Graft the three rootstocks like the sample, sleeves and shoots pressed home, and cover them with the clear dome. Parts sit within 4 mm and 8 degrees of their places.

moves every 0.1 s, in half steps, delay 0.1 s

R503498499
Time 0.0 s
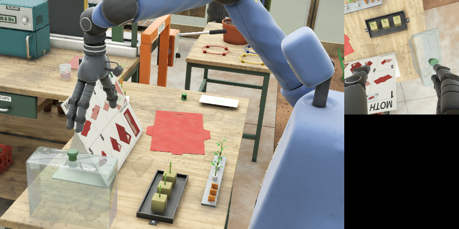C525 R457650569500600500453500412152t500408677i515590678m485590678e550566634

R503494499
R503486499e496492498
R503476499e496480500
R503464499e495468502
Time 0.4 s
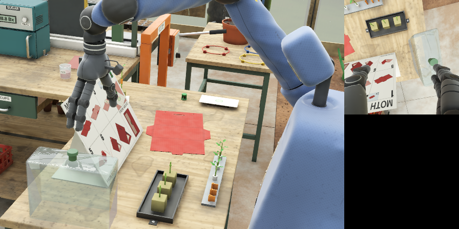C525 R457649569501600500453500412152t500408677i515590678m485590678e550565634

R503456499e496462498
R501446498e501456494
R501444498e502456492
R503448499e500456496
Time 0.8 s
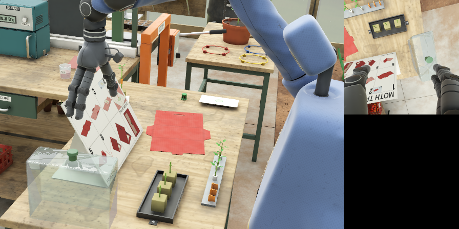C525 R457639569501600500453500412152t500408677i515590678m485590678e550557633

R503456499e496460500
R503458499e496460500
R501456498e496460498
R503452499e496458498
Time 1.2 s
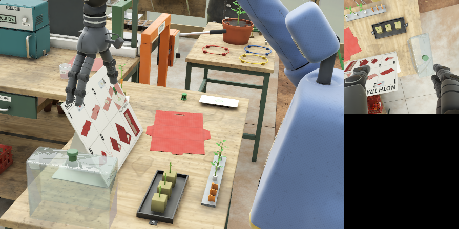C525 R457629569501600500453500412152t500408677i515590678m485590678e550545633

R503452499e496458498
R503454499e496460500
R503456499e496460498
R501458498e496462500
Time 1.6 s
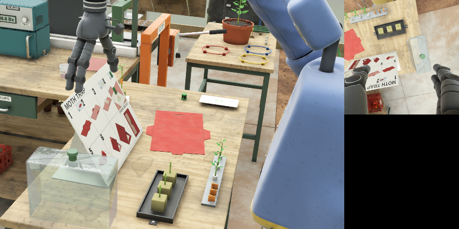C525 R458620569501600500453500412152t500408677i515590678m485590678e550538633

R503456499e496460500
R503454499e496460500
R503456499e497460501
R503456499e496460498
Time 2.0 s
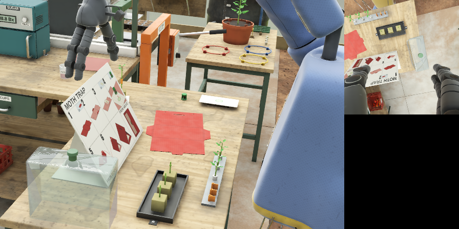C525 R457612569501600500453500412152t500408677i515590678m485590678e550529633

R503456499e496460498
R503454499e496458498
R503458499e495460502
R503464499e493464505
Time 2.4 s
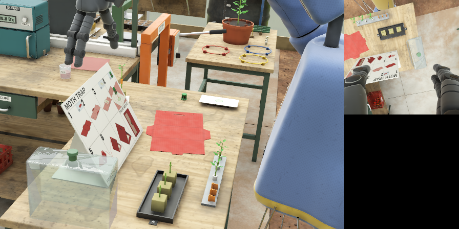C525 R457603569501600500453501412152t500408677i515590678m485590678e550520633

R503474499e491474504
R503486499e494488504
hold
hold
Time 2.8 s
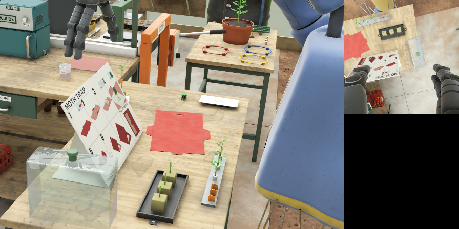C525 R457599569501600500453500411152t500408677i515590678m485590678e550514634

hold
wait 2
B495501500
B482503500
B467506500
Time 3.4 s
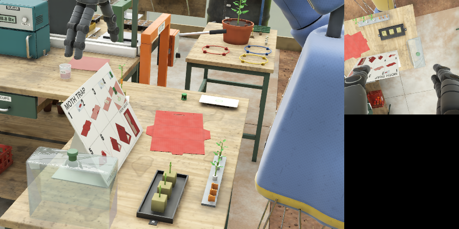C525 R458599569501600500453500412152t500408677i515590678m485590678e550514634

B454509500
B446511501
B442511501
B445510500
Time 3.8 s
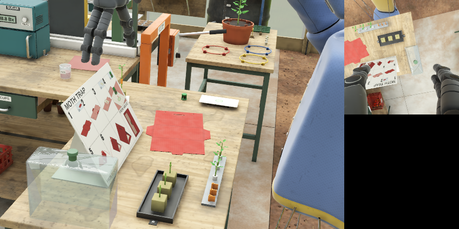C525 R475598555500600500454500411152t500408677i515590678m485590678e569514619

B452509500
B465506500
B481503501
hold
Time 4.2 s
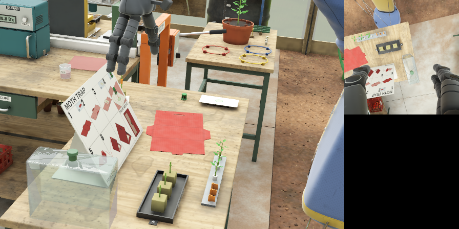C525 R489598543500600500454501411152t500408677i515590678m485590678e580515609

hold
hold
hold
hold
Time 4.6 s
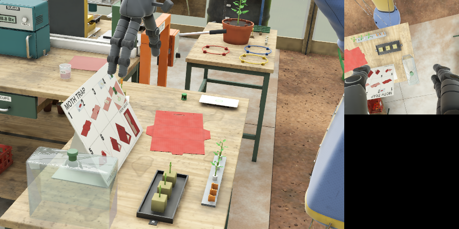C525 R488599544501600500454500411152t500408677i515590678m485590678e580515609

hold
hold
hold
R506498501t500505500i500495500m500495500
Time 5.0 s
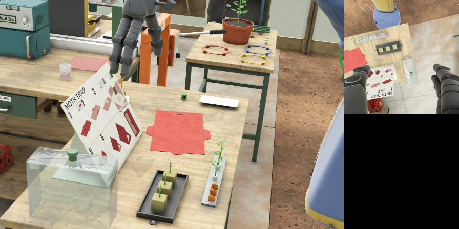C525 R489598543500600500454500411152t500408677i515590678m485590678e581514609

R519496503t500512500i500488500m500488500e513488509
R541496512e534472526
R563496521t500510499i500490499m500490499e551460546
R587496531t500508499i500489499m500489499e552466574
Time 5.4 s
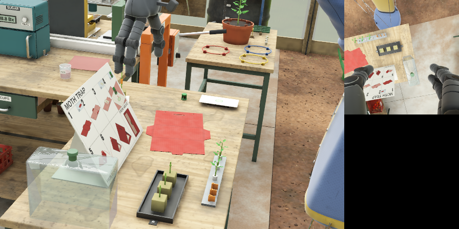C525 R492599544501600500454501411139t500418677i515580679m485580679e584511611

R602496538t500507500i500489500m500489500e547476593
R609498542t500506500i500488500m500488500e543484600
R609498542t500506500i500487500m500487500e544488599
R611498538t500507500i500488500m500488500e545492592
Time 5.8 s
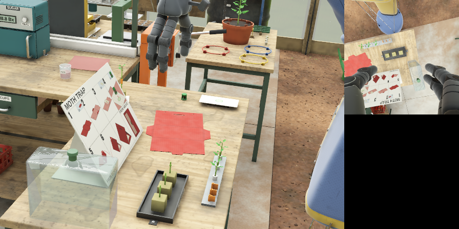C525 R512599552500600500454500411118t500427677i515567678m485567678e595505629

R610498535501502498500t500508500i500488500m500488500e546496586
R608498535t500508500i500488500m500488500e546498582
R600502533t500509500i500488500m500488500e543500575
R581512525t500509500i500488500m500488500e529506562
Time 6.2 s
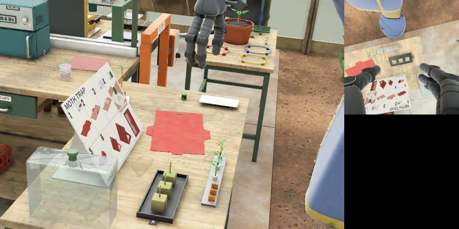C525 R534599560499600500453500412094t500436677i515553678m485553678e606503648

R556524517t500510500i500488500m500488500e510514547
R530544506t500510500i500488500m500488500e487522534
R513558500499500497500t500510500i500488500m500488500e471528526
R504568497t500512500i500488500m500488500e462532521
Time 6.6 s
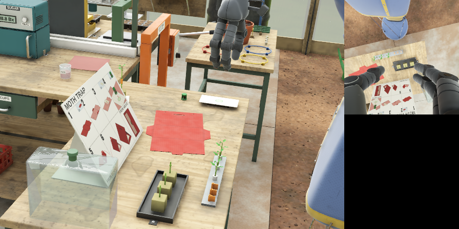C525 R548604565499600500453500412069t500447677i515539678m485539678e609505658

R501572498t500512500i500488500m500488500e459534519
R502572496t500512500i500488500m500488500e459534515
R502574496t500512500i500488500m500488500e458536512
R502574496t500512500i500495500m500495500e459536511
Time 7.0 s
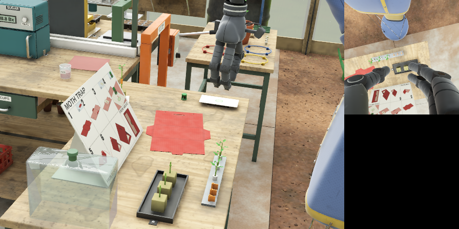C525 R548621565500600500453500412038t500462677i515523678m485523678e599513662

R502572496t500512500i500495500m500495500e459536511
R502572496t500512500e458536508
R502574496t500502499i500497499m500497499e459536506
R502574496t500509496i500491497m500491497
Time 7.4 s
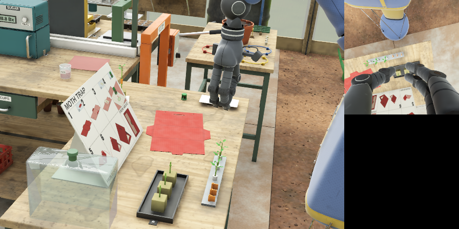C525 R548634565500600500453500412020t500475677i515518678m485518678e593519663

R502572496t500502500i500499500m500499500
R501572498t500510497i500495498m500495498
R501574498t500515495i500491496m500491496e460538500
R499570497t500498501i500503501m500503501e463536497
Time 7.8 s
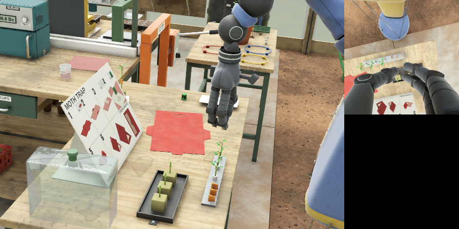C525 R548650565500600500453500412010t500481675i515513677m485513677e583527663

R502572496t500501500i500499500m500499500e461540498
R502572496t500492504i500508503m500508503e459544497
R501574498i500505502m500505502e459546497
R502572496t500497502e462546496
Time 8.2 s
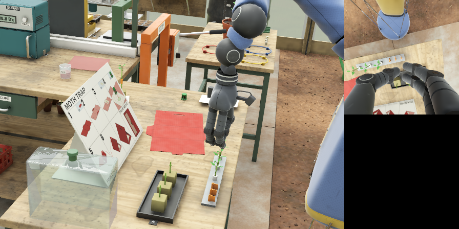C525 R548666565500600500453500412004t500485674i515512676m485512676e575534661

R502572496e462546494
R502570496e461548494
R501572498e461550494
R502572496e462552494
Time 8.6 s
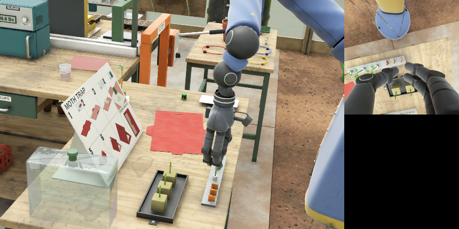C525 R548681565500600500453500412012t500482676i515516678m485516678e567544659

R501570498e465550494
R501560498e471544494
R502546496
R502530496
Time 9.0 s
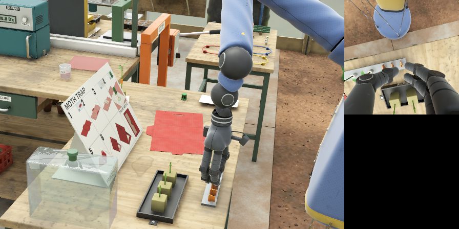C525 R548696565500600500453500412012t500482676i515516678m485516678e560554657

R501514498
hold
hold
hold
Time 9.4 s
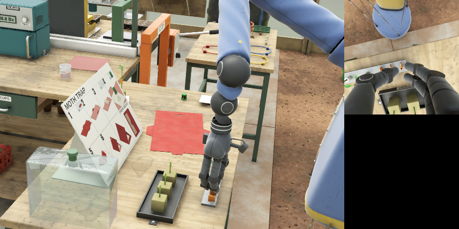C525 R548701565500600500453500412012t500482676i515516678m485516678e557557657

hold
hold
R501496494
hold
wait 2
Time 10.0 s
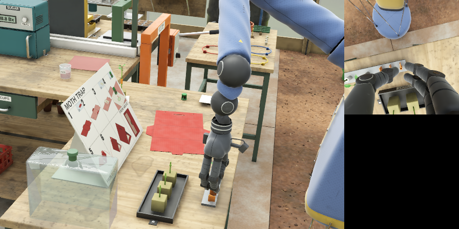C525 R548700565500600500453500412012t500482676i515516678m485516678e557557656

R501502498500504500500
R501506498500510500500
R502512496500522500500
R500518496500530500500
R499522497500534500500e488522501
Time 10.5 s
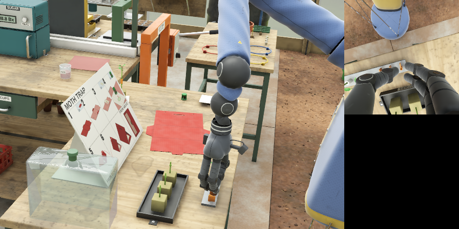C525 R548702565500600500446500416012t500482676i515516678m485516678e557559657

R499522497500532500500
R499520497500522500500
R501520498502510501500
R501520498502504501500
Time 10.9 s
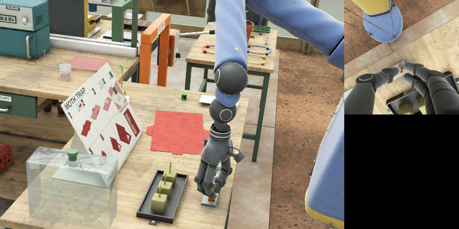C525 R548706565500600500430500429012t500482676i515516678m485516678e554563657

R502520496
R500514496
R499508497
R501502498
